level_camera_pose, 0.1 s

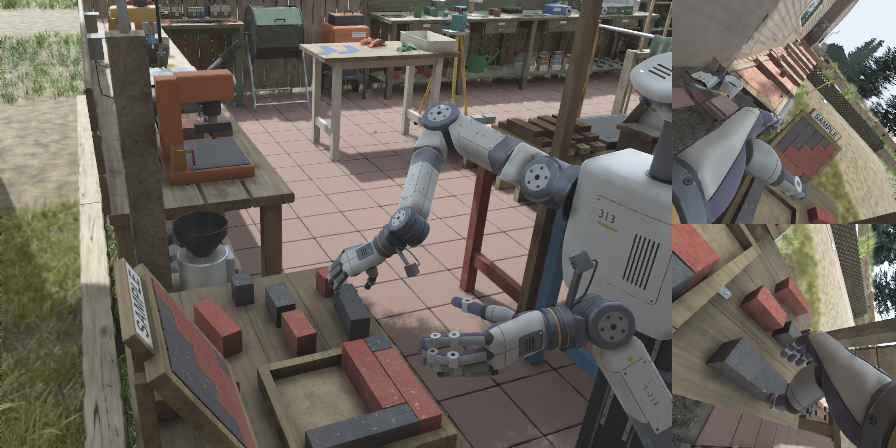R 68 781 1208, -10 92 37, -97 -1 -26, 62, tips 15 8 124, 21 85 126, 4 85 125, -13 86 122, -28 89 109. L 176 509 700, -84 16 52, 52 -3 85, 96, tips 15 12 123, 21 -106 124, 4 -106 125, -13 -107 122, -28 -104 102. Base. Camera 887, 2 45 89, 100 -4 0
R517695552490592537403499474062t500500500i500500500m500500500r500500500l500500500 L544627425416516552552497585096t500500500i500500500m500500500r500500500l500500500 B500500500

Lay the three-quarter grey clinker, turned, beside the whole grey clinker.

R517696552490592537403499474062
